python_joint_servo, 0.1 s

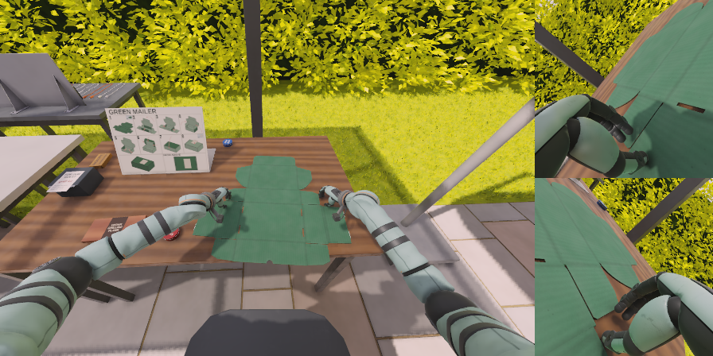R joints 22 31 -17 86 50 -49 10, 559 -237 17, 24 10 -97, 90 35 26, 25, tips 14 21 104, 18 58 105, 4 59 105. L joints 35 43 -49 92 29 -45 57, 549 169 20, 24 -9 -97, -92 31 -26, 25, tips 16 -21 105, 18 -59 105, 4 -59 105. Torso joints 291. Base. Head 0 42. Camera 113 0 620, 69 0 -73, 0 -100 0
right.servo_j([0.382, 0.542, -0.303, 1.507, 0.870, -0.851, 0.170])
right.gripper.move(0.025)
right.move_thumb(0.014, 0.021, 0.104)
right.move_index(0.018, 0.058, 0.105)
right.move_middle(0.004, 0.059, 0.105)
left.servo_j([0.616, 0.751, -0.859, 1.603, 0.514, -0.782, 0.991])
left.gripper.move(0.025)
left.move_thumb(0.016, -0.021, 0.105)
left.move_index(0.018, -0.059, 0.105)
left.move_middle(0.004, -0.059, 0.105)
torso.move(0.291)
base.move(0.000, 0.000, 0.000)
head.move(0.000, 0.734)

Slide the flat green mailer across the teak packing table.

right.servo_j([0.384, 0.541, -0.304, 1.499, 0.869, -0.844, 0.164])
right.gripper.move(0.030)
right.move_thumb(0.011, 0.016, 0.105)
right.move_index(0.018, 0.059, 0.105)
right.move_middle(0.004, 0.059, 0.106)
left.servo_j([0.620, 0.755, -0.858, 1.606, 0.518, -0.787, 0.989])
left.gripper.move(0.027)
left.move_thumb(0.010, -0.019, 0.105)
head.move(-0.002, 0.733)
